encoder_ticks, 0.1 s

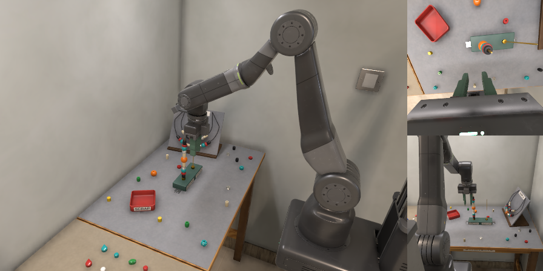R joints 1 33 88 0 59 -1, 535 -74 196, 0 0 -100, 0 -100 0, 28. Torso joints 443. Base. Camera 162 775 748, 33 -82 -47, -91 -40 5
2060,2427,3050,2049,2715,2033,28,443,0,0,2048

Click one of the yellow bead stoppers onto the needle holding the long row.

2004,2435,3100,2049,2657,2089,28,443,0,0,2048
